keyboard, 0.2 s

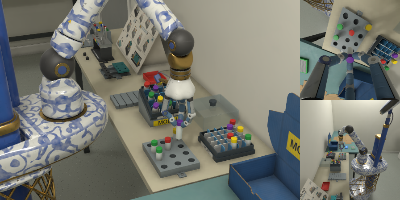R 77 664 1114, 0 100 -1, 96 0 27, 14, tips 0 -15 146, 13 8 146, -14 8 146. Base. Camera 818, -1 47 88, 100 2 0

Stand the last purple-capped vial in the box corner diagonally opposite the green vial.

> d29 r3 w33 x14
